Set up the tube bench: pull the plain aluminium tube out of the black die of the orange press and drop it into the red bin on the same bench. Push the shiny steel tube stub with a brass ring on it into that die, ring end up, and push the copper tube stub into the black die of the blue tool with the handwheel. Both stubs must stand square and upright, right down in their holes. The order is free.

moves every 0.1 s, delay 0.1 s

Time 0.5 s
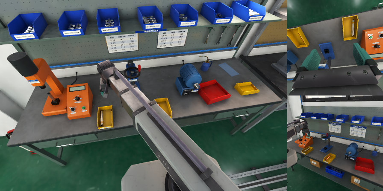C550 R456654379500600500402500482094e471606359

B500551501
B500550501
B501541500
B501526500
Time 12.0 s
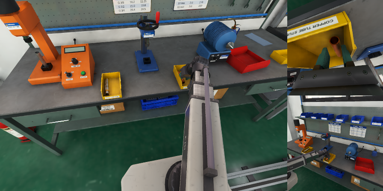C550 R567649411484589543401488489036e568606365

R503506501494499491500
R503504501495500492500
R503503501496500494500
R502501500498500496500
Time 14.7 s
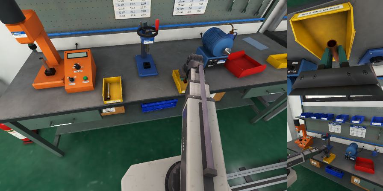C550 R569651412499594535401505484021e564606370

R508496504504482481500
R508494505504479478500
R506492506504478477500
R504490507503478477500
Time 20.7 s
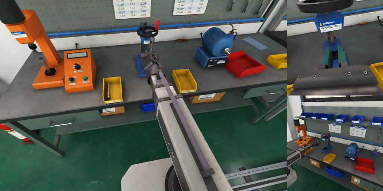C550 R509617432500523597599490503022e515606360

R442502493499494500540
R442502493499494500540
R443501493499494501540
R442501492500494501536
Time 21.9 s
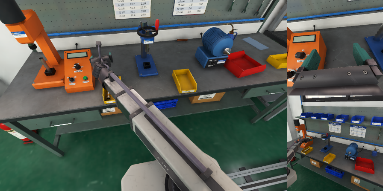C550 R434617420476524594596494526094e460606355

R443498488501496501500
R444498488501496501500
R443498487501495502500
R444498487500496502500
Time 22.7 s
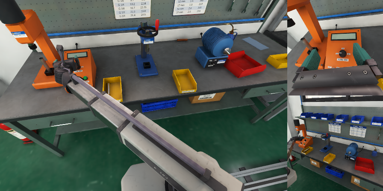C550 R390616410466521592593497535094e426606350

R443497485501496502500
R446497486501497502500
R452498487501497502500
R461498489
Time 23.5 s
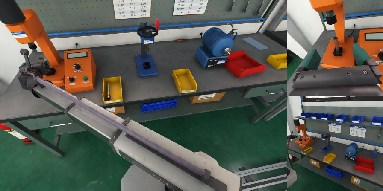C550 R354614400459517589591500542094e396606344

hold
hold
R500502500
R500508500e501508501
R500517500e501516501
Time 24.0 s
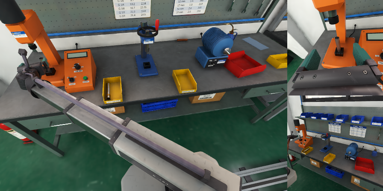C550 R353614400459517589591500542094e395606344

R500524500e500522501
R500529500e500524501
R500530500e500523501
R500529500e500523501
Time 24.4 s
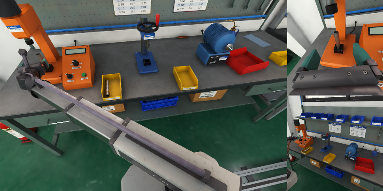C550 R353614400459518589591500542094e395606344

R500527500e500523501
R500524500e501523500
R500518500e501522500
R500510500
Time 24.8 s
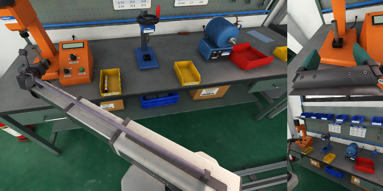C550 R353615400459519589591500542094e395606344

hold
hold
hold
hold
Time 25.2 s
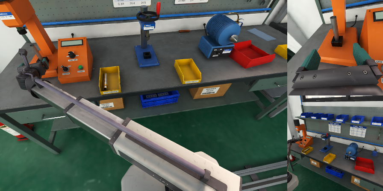C550 R353614400459518589591500542094e395606344

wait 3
R496499510501499501468
R490497521
R484495533503499503500
R481493539503500503500
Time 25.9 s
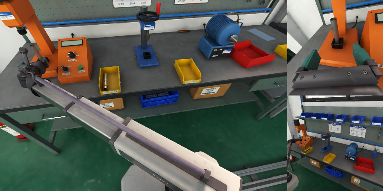C550 R351613406458516589590500543092e392606351

R485498537501500501500
R491504532498501498500
R495506524
R495505518498500499500
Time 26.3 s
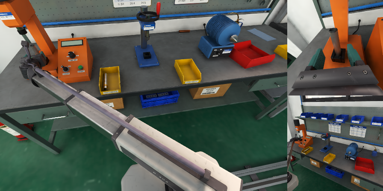C550 R345613420458516589591500542062e386606364

R496503512499500499500
R497500509
hold
hold
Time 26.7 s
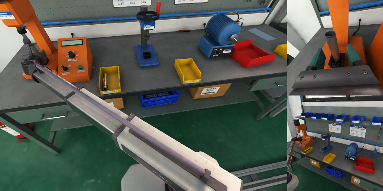C550 R344614425458517589591500542062e385606367

R500500500
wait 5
R500500500500500500460
R500500500500500500460
R500500500500500500460
hold
hold
hold
hold
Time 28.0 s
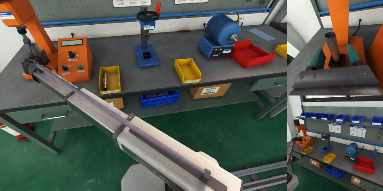C550 R343614425458517589591500542062e384606368

R500500500500500500460
R500500500500500500460
R500500500500500500465
hold
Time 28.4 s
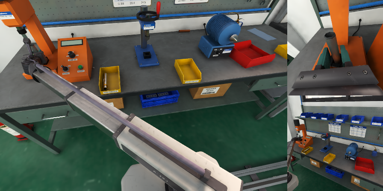C550 R343614425458517589591500542026e384606368

hold
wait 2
R500498499
R500496499502500501500
R501492498504500502500
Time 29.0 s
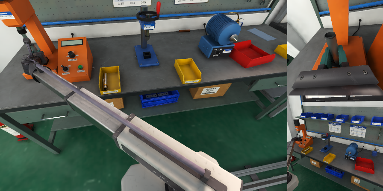C550 R343614425458517589591500542020e384606368

R502489497506500503500
R502486496507500503500
R502486496507500503500
R502486496507500503500
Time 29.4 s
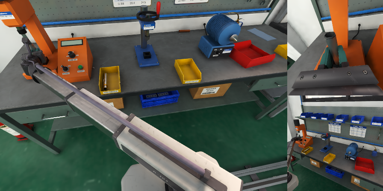C550 R344610424458509590591500542020e385606366

R502486496507500503500
R502488494506500503500
R503493492
R506496488501500501500
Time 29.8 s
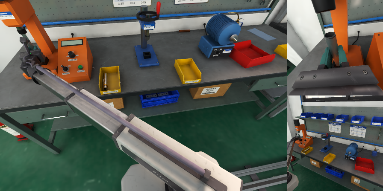C550 R345605422458498591591500542020e386606364

R508497483501500501500
R511498477
R513501471500500500500
R514502470
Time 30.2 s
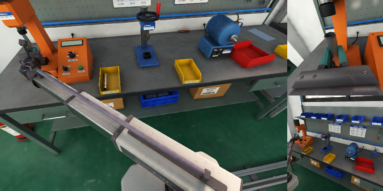C550 R349604414458496591591500542020e391606355

R513502474
R510502479499500500500
R506501484
R503500491
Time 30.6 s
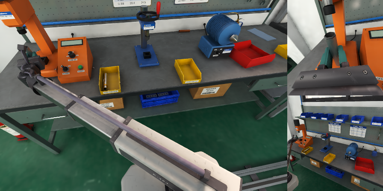C550 R353604404458497591591500542020e396606347

R501500497500500499500
hold
hold
R505502491498500499500
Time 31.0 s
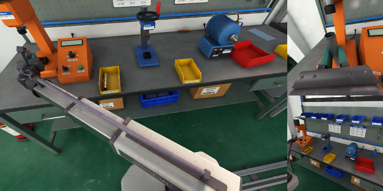C550 R354604402458497591591500542020e396606345

R510506481496500498500
R515509470495500498500
R517513464494500497500
R518514460493500497500
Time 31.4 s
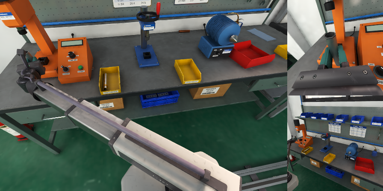C550 R358607395458502591591500542020e400606339

R518514460493500497500
R515512465493500497500
R513510471494500497500
R509507479496500498500
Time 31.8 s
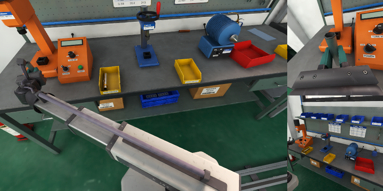C550 R366612377458514590590500543020e410606322

R507505486497500499500
R503503493
hold
hold
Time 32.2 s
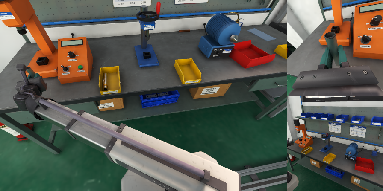C550 R368614372458517589590500543020e412606319

hold
R500505500e500505500
R500513500e500513500
R500521500e500520500
R500524500e499523500
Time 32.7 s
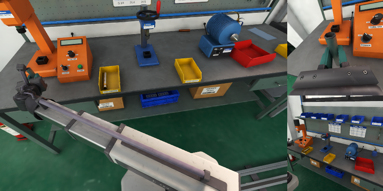C550 R368614372458517589590500543020e411606319

R500523500e500523500
R500516500e499516500
R500507500
hold
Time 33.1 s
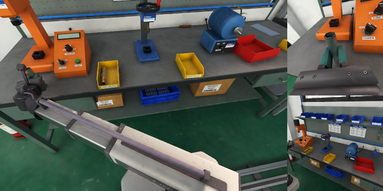C550 R368614372458517589590500543020e412606319

hold
hold
hold
R500501500
R500502500
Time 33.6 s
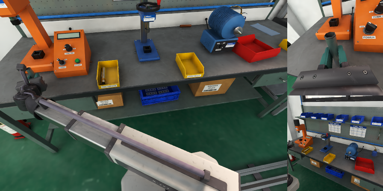C550 R368614372458517589590500543020e411606319

R500503500
R500503500
R500504500
R500503500
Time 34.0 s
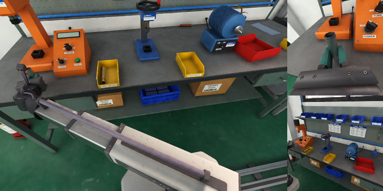C550 R368614372458517589590500543020e412606319

R500500500
hold
hold
hold
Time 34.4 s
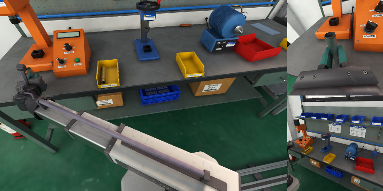C550 R368614372458517589590500543020e411606319

hold
R500500500500500500530
hold
hold
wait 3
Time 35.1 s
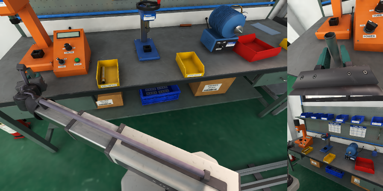C550 R368614372458517589590500543036e412606319

hold
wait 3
R500499500
R500496500e500495500
R500490500e500490500
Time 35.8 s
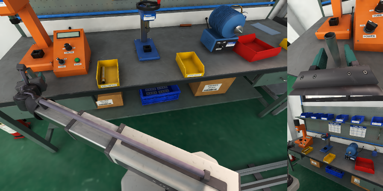C550 R368614372458517589590500543050e412606319

R500484500e500483500
R500479500e500480500
R500474500e500478500
R500471500e500477500
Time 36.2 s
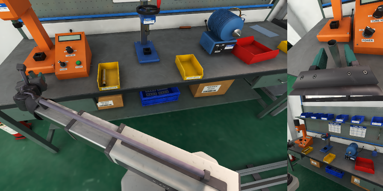C550 R368614372458517589590500543050e412606319

R500471500e500477500
R500472500e500477500
R500474500e500477500
R500475500e500477500
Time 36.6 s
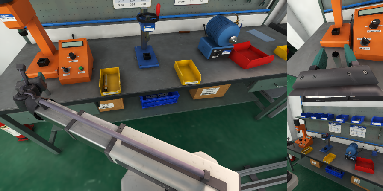C550 R368613372458515589590500543050e412606319

R500474500e500477500
R500474500e500477500
R500473500e500477500
R500474500e500477500
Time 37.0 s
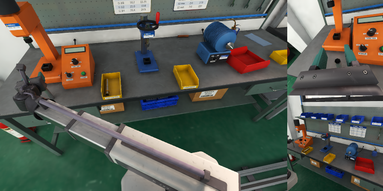C550 R368613372458516589590500543050e412604319

R500474500e500477500
R500474500e500477500
R500474500e500477500
R500474500e500477500
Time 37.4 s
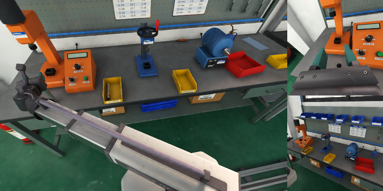C550 R368613372458515589590500543050e412606319

R500475500e500477500
R500479500e500477500
R500485500e500482501
R500492500e500490500
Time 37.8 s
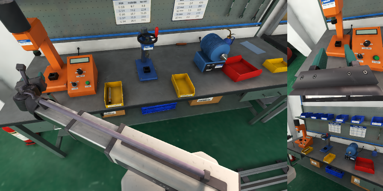C550 R368614372458516589590500543050e412606319

hold
hold
hold
R499508501496500498500
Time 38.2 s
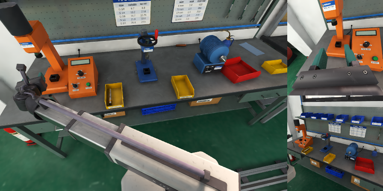C550 R368614372458517589590500543050e412606319

R499516501491500496500
R499526502486500493500
R500534502481500491500
R499542503476500488500
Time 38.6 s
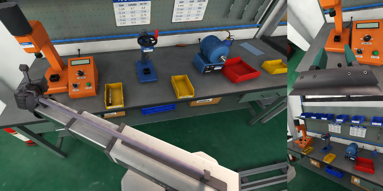C550 R368622373460533585590500543050e410606320

R499546502472500487500
R499546502470500486500
R500543500469500486500
R500538500469500486500
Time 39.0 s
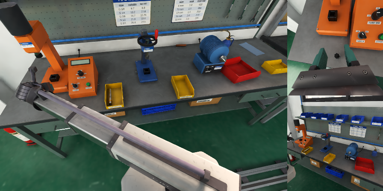C550 R367639374470569565590500543050e406606329

R500532500469500486500
R500526500469500486500
R500520500470501486500
R500513499472501487500
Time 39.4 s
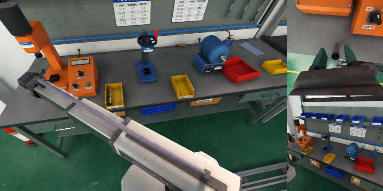C550 R368653374488596524590500543050e395606349

R500507500475500488500
R500502500479500490500
R501499500482500491500
R501498500486501493500
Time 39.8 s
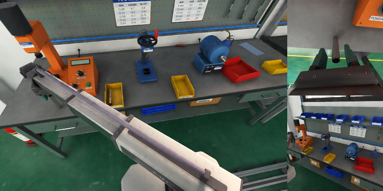C550 R368654373503600493590500543050e387606363

R500498500489501495500
R500498500493500496500
R500498500496500498500
R500499500498500499500
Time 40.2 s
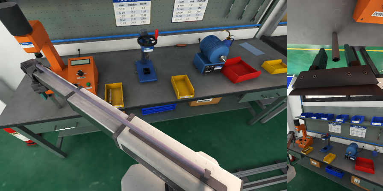C550 R368653373509598482590500543050e384606368

hold
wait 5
R500500500500500500460
R500500500500500500460
R500500500500500500460
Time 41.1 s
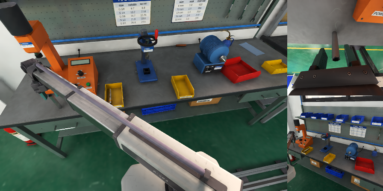C550 R368653373509598481591500542050e384606368

hold
R500500500500500500460
R500500500500500500467
hold
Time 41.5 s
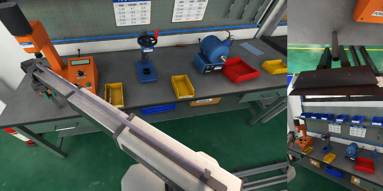C550 R368653373509598481591500542021e384606368

hold
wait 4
R500497500
R500491500e500491501
R500483500e500483501
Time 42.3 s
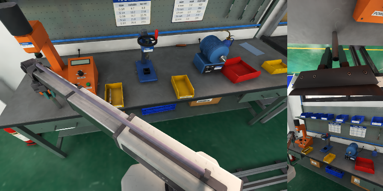C550 R368653373509598481591500542020e384606368

R500475500e499479502
R500471500e499477502
R500470500e499477502
R500471500e499477501
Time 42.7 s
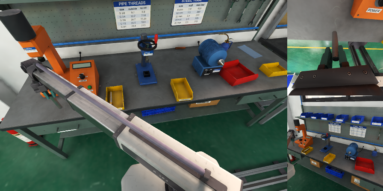C550 R368653373509598481591500542020e384606369

R500473500e500477500
R500480500e501479499
R500489500
hold
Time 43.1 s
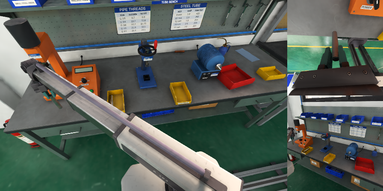C550 R368653373509598481591500542020e384606369

hold
B500499500
B500494500
B500484500
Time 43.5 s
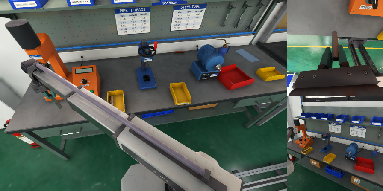C550 R368653373509598481591500542020e384606368

B499473500
B499463500
B500454500
B500447500
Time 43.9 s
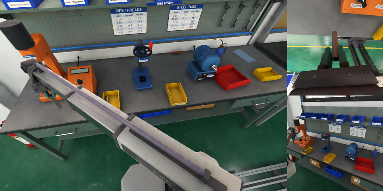C550 R368653374509598481591500542020e384606369

B500441500
B500436500
B499432500
B499433499
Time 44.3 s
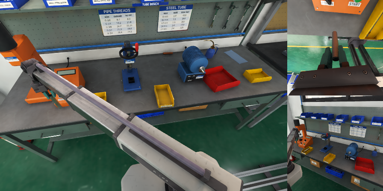C550 R368654373509598481591500542020e385606369

B500434499
B500436500
B500439500
B500445500
